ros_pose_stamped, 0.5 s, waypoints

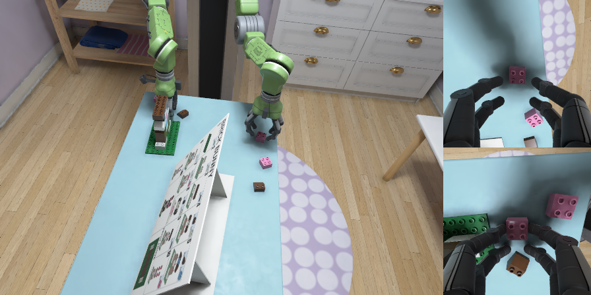R 429 74 739, 0 0 -100, -94 -34 0, 28, tips 19 -22 147, 18 23 147, -18 18 146, -18 -18 146. L 392 430 774, 0 0 -100, -14 99 0, 43, tips 18 29 147, 18 -29 147, -18 -29 146, -18 29 146. Base. Camera 1115 583 1498, -61 -25 -75, -45 89 7
right_pose: {position: {x: 0.4293, y: 0.0743, z: 0.7392}, orientation: {x: -0.819, y: 0.573, z: 0.000, w: 0.000}}
right_gripper: {position: 0.0283}
right_thumb: {thumb_x: 0.0187, thumb_y: -0.0216, thumb_z: 0.1467}
right_index: {index_x: 0.0184, index_y: 0.0228, index_z: 0.1469}
right_middle: {middle_x: -0.0184, middle_y: 0.0184, middle_z: 0.1461}
right_ring: {ring_x: -0.0184, ring_y: -0.0183, ring_z: 0.1458}
left_pose: {position: {x: 0.3917, y: 0.4303, z: 0.7737}, orientation: {x: 0.070, y: -0.998, z: -0.001, w: 0.000}}
left_gripper: {position: 0.0426}
left_thumb: {thumb_x: 0.0181, thumb_y: 0.0292, thumb_z: 0.1465}
left_index: {index_x: 0.0184, index_y: -0.0294, index_z: 0.1467}
left_middle: {middle_x: -0.0184, middle_y: -0.0286, middle_z: 0.1464}
left_ring: {ring_x: -0.0184, ring_y: 0.0288, ring_z: 0.1464}
base: {forward: 0.0000, left: 0.0000, turn_left: 0.000}

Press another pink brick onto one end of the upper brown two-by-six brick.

right_pose: {position: {x: 0.4296, y: 0.0747, z: 0.7693}, orientation: {x: -0.808, y: 0.589, z: 0.000, w: 0.001}}
right_gripper: {position: 0.0095}
right_thumb: {thumb_x: 0.0187, thumb_y: 0.0138, thumb_z: 0.1274}
right_index: {index_x: 0.0184, index_y: -0.0258, index_z: 0.1166}
right_middle: {middle_x: -0.0184, middle_y: -0.0239, middle_z: 0.1203}
right_ring: {ring_x: -0.0184, ring_y: 0.0231, ring_z: 0.1210}
left_pose: {position: {x: 0.3918, y: 0.4304, z: 0.7736}, orientation: {x: 0.070, y: -0.998, z: -0.001, w: 0.000}}
left_gripper: {position: 0.0425}
left_thumb: {thumb_x: 0.0181, thumb_y: 0.0293, thumb_z: 0.1465}
left_middle: {middle_x: -0.0184, middle_y: -0.0288, middle_z: 0.1464}
left_ring: {ring_x: -0.0184, ring_y: 0.0289, ring_z: 0.1463}
base: {forward: 0.0001, left: 0.0001, turn_left: 0.000}
